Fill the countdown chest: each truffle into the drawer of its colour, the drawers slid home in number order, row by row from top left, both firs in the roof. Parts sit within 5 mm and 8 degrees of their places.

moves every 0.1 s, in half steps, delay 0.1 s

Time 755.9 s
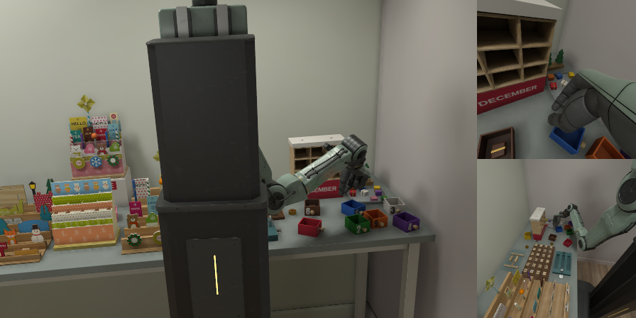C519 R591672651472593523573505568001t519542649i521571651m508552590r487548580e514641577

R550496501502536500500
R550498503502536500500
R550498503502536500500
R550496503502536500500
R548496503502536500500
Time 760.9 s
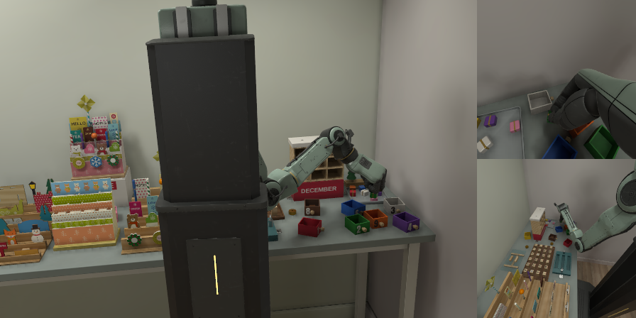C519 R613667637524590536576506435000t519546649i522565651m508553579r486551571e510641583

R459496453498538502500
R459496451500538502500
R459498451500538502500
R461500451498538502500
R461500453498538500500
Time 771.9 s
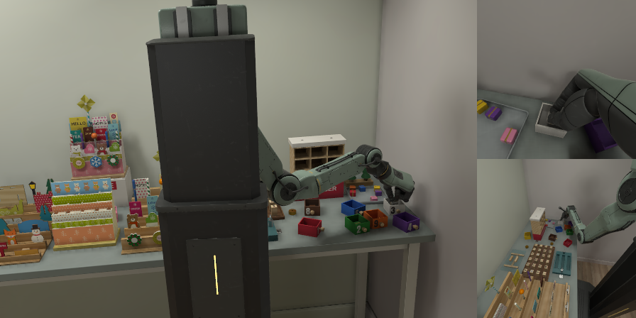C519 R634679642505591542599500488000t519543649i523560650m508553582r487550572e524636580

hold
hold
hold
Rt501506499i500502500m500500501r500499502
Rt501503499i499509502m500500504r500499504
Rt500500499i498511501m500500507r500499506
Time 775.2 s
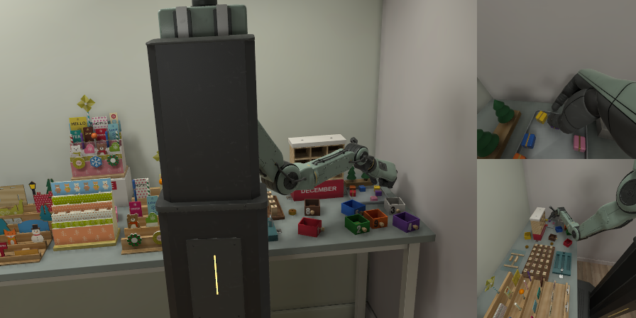C519 R629676676504579561600500493003t520540649i521572650m508553589r487548580e525632591

Rt500493500i499507500
hold
hold
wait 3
R498502500
R498518498
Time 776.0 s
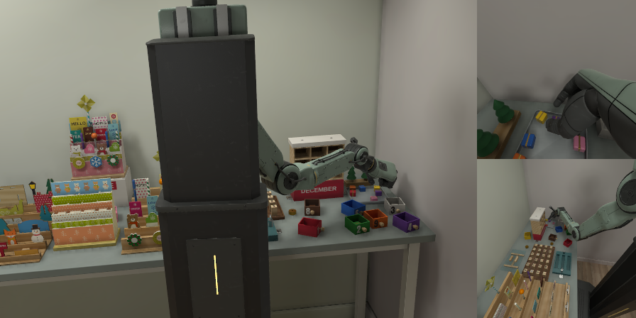C519 R629676676504579561600500493017t519531649i521581650m508553590r487548580e525632591

R500536498
R500538500
R500528500
R500514500
hold
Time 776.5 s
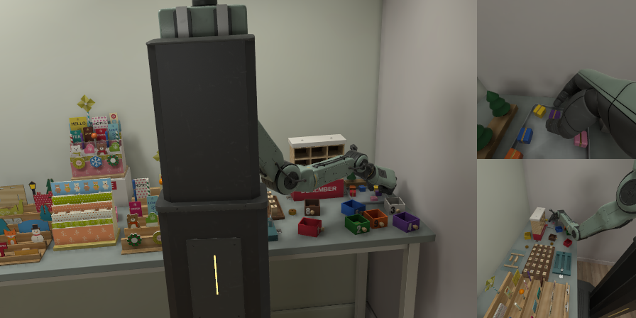C519 R629683676504579561600500493017t519531649i520581650m508553590r487548580e526632591

hold
hold
Rt500504500i500496500
Rt500506500i500494500
hold
Rt500504500i501494500
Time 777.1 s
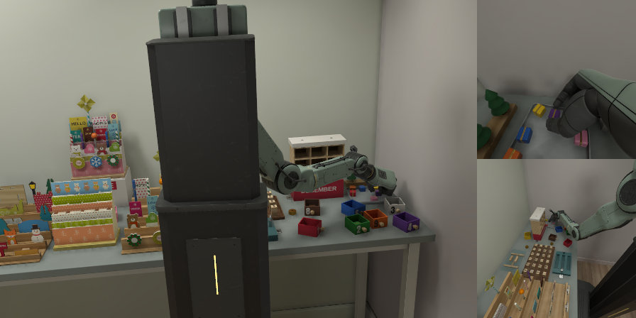C519 R629684676504579561600500493013t520534649i521578650m508553589r487548580e526632591

Rt500504500i501494500
Rt500501500i500499500
Rt500503499i500496499m500500499r500500499
Rm500500496r500500497
Rt500505499i501494499r500500496
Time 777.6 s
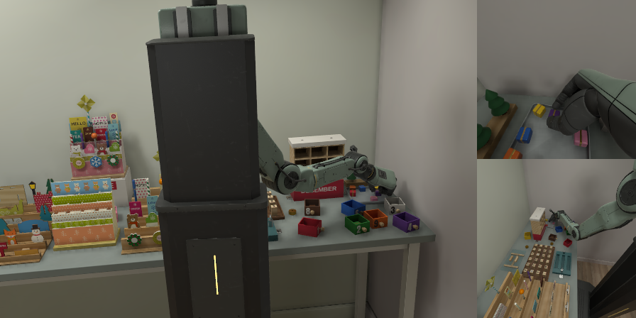C519 R629684676504579561600500493008t520536649i521574651m508553589r487548580e526632591

Rm500500496
Rm500500497r500501497
Rt500505499m500500497
R496494498r500501498
R490478498m500500498r500501498
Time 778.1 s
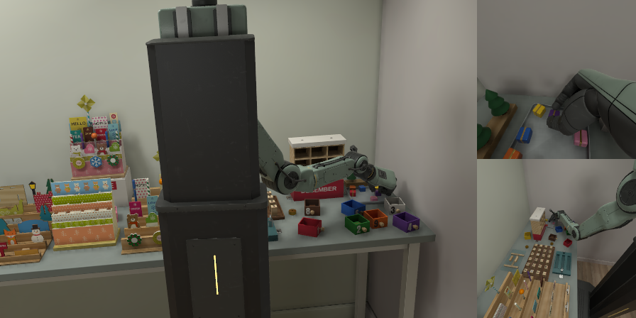C519 R629683676504579561600500493006t520537649i521573651m508553583r487549574e526632591

R474464495500496500500t500505499i500496499
R452452489500490498500t500502500
R432452484500484500500t500497501i500501501m500500507r500499506
R422452482500474500500t500500501i500499501m500500508r500498507
R419456478500464500500t500503501i501497501r500499506
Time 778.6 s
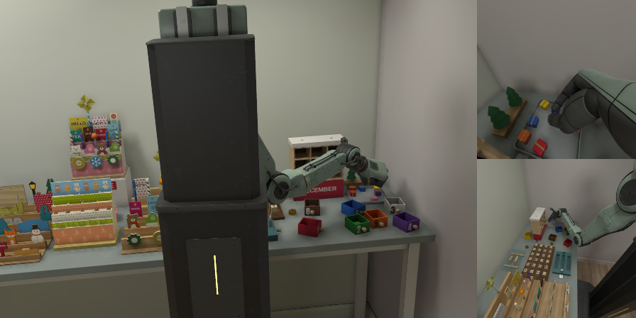C519 R616672673499579561600500502000t520541648i522569650m508552585r487549576e518637586

R417462472500462502500t500505500i501494500
R421470466500464502500t500506500i501495500
R451486477502476502500t500505500
R484496492502490502500t500505500i500498499
Rt500503499i500496499
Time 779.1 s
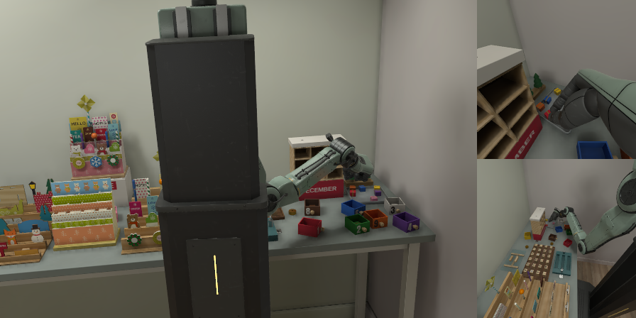C519 R598665666483579559596499528000t520547649i523563651m508553590r487549580e508643577

Rt500504499i500497499m500500498r500500499
R500500500500500500500t500503499i500499500
Rt500506499i500496499m500500498r500500498
R502500502m500500498r500500498
R520500508500502500500t500498499i499503500m500499500r500500499
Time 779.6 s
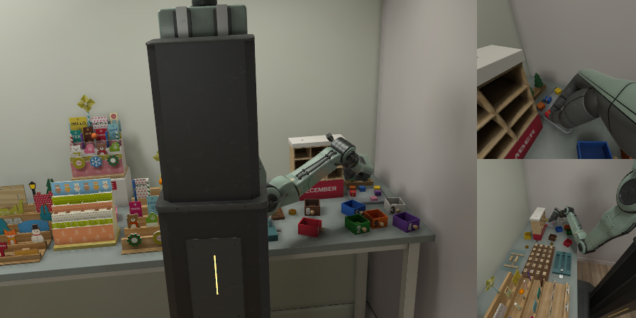C519 R598665666483579559596500529000t519548649i522563651m508553588r487549578e508643577

R540504513500508500500t500488499i498513500m500500501r500500501
R565516520500520500500t500484500i498518500m500500503r500500502
R581532526500532500500t500485500i498516499r500500502
R587536528500538500500t500492500
R583536526500536500500
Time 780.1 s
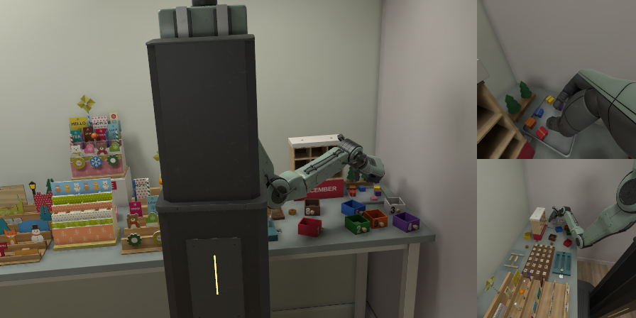C519 R614670671492579561599501512015t519532649i520580650m508553590r487549579e516639582

R573532524500528498500i500501500
R554524517498520498500
R528512507
hold
hold
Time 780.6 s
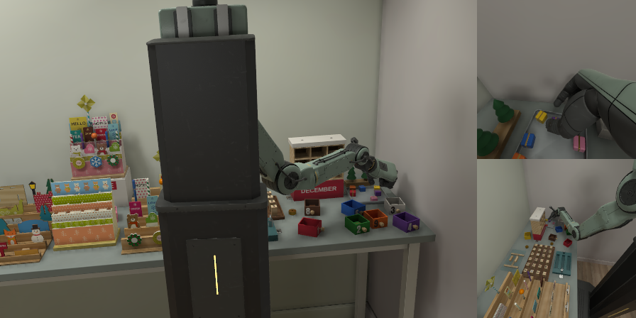C519 R629676676503579561600501494017t519531649i520582650m508553590r487549580e526632591

hold
R500518500500498498500
R500536500
R498538500
R498528500
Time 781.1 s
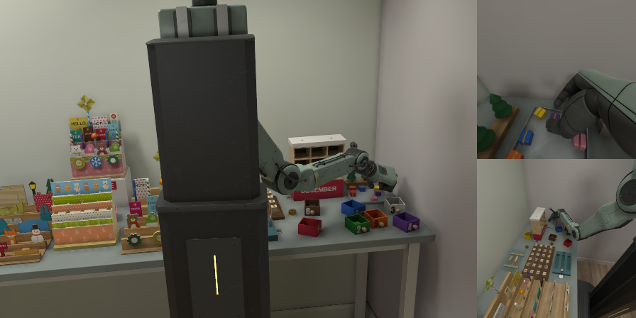C519 R629681676504579561600500494017t519531649i520582650m508553590r487549580e526632591

R498514500
hold
R500500500
hold
Rt500502500
Rt500505500i500496500
hold
Rt500504500
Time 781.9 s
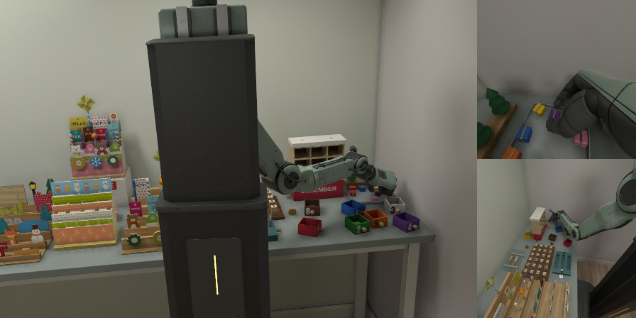C519 R629684676504579561600500494015t519532649i520581650m508553590r487549580e526632591

Rt500504500i500496500
Ri500496500
Rt500504500
Rt500501500i500499500
Rt500503499i500497499m500500497r500500498
Rm500499496r500500496
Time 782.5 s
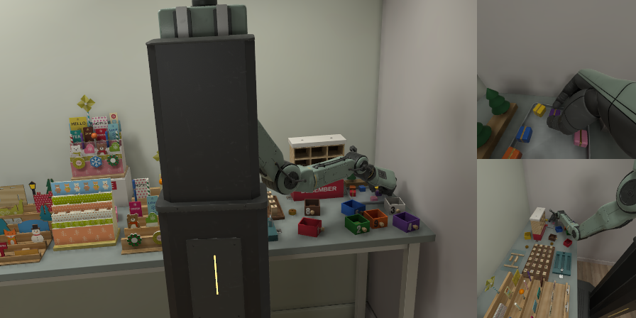C519 R629684676504579561600500494008t520537649i521576650m508553590r487549580e526632591

Rt500504499i501496499
Rm500500496r500500497
Rr500501497
Rt500504499m500500497
R498498500m500500498
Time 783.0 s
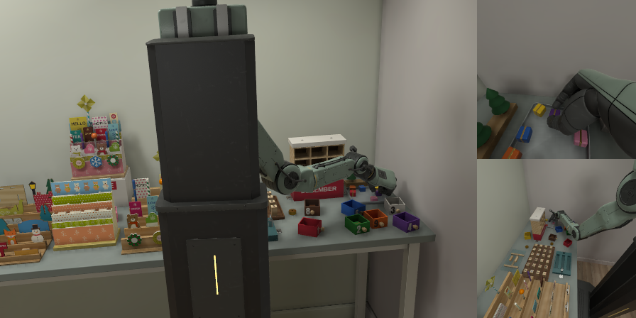C519 R629684676504579561600500494007t520538649i521575650m508553584r487549574e526632591

R494484498
R486470496500498500500
R464458493500492500500i500498500
R442452487502488500500t500497501i499503501m499500507r500499506
R428452482500480500500t500500501i500500501
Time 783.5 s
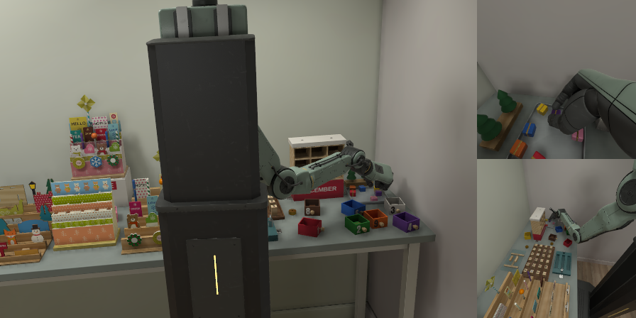C519 R623677675502579561600499498002t520542648i522572649m508553582r487550573e522634589

R419454480500470500500t500502501i500497501
R417458476500464502500t500504500m500500502r500500502
R417466470500462502500t500505500i501494500
R429478466500466502500t500505500i501493500
R461492477502480502500i501494500
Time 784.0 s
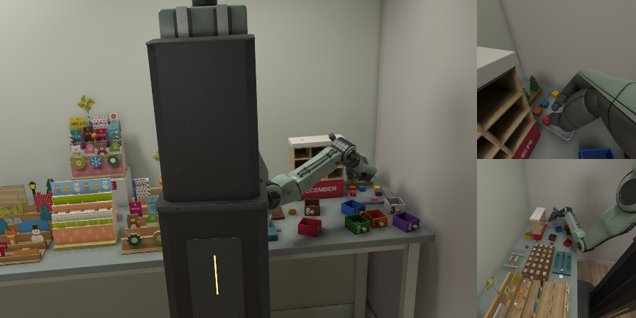C519 R600665668485579559597499526000t520544649i522568651m508552589r487549580e510642579

Rt499504500i500494499
Rt500501500i500497499
Rt500505498i501493498m500500498r500500499
R504498502500500500500t501503499i501496499m500500499
R514496504t500495499i499505500
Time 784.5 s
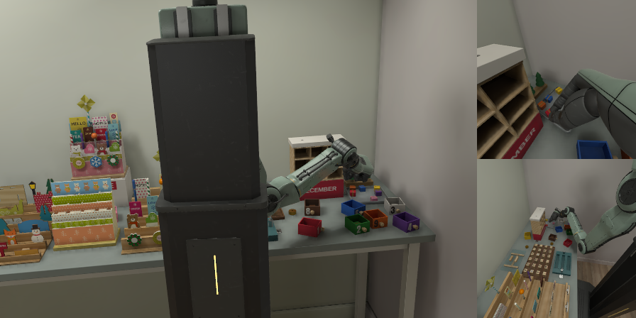C519 R597665666481579559595500531000t520548649i522563650m508552589r487549579e509643576

R534502511500506500500t500486500i498515500m500500501r500500501
R554514519500516500500t500484500i498514499
R567524522500524500500i498514500m500500501
R571528524500530500500i499508500
R569528522498532500500
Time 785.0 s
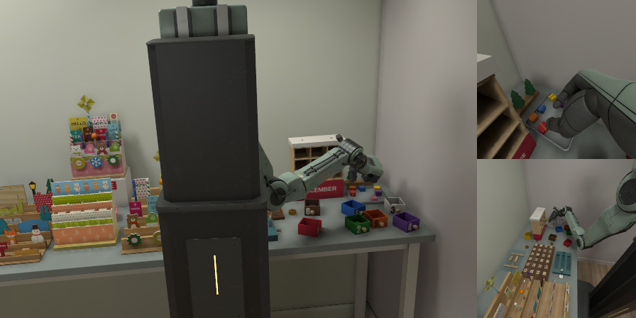C519 R611669670488578561598500518014t520532649i520578650m508552589r487549580e515640581

R567528522498532498500
R563528520500526498500
R552524519500518498500
R536514511500512498500
R514506504
